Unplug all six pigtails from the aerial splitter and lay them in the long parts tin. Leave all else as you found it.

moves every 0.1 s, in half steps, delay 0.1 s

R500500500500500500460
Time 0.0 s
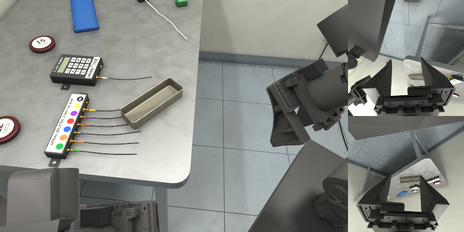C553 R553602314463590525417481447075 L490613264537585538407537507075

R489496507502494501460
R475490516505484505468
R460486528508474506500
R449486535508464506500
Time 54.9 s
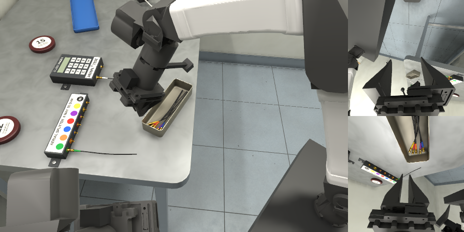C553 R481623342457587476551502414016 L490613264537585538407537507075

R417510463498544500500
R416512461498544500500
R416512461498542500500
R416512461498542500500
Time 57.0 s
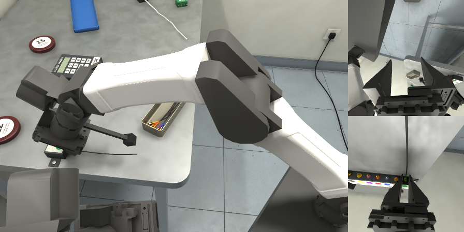C553 R443639326451587507481498402016 L490613264537585538407537507075

hold
hold
R494508499500502500484
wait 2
R495508497500500500500
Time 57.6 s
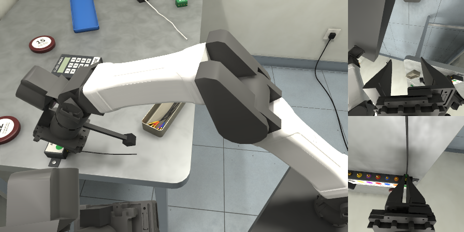C553 R443639327452587508480498402005 L490613264537585538407537507075

R512504497499500494500
R538500497499502486500
R561498496496502476500
R576496492495502470500
R590494488493502465500
R598490488494502460500
R602486488494502460500
R594478489
R555478497497502480500
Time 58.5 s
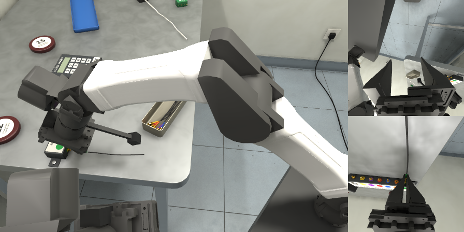C553 R450639326461592507480499402005 L490613264537585538407537507075

hold
hold
hold
hold
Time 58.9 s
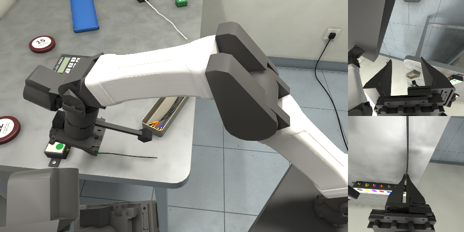C553 R456638325469595505479499402005 L490613264537585538407537507075

R493468506499492502500
R483446506497482503500
R478418512498472507500
R483410516498464511500
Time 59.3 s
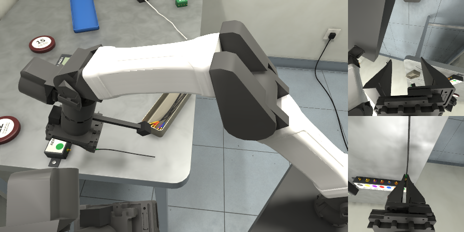C553 R455632325468595502485497401005 L490613264537585538407537507075

R505418519498460511500
R524430523501458512500
R545444524500458510500
R560462525500458508500
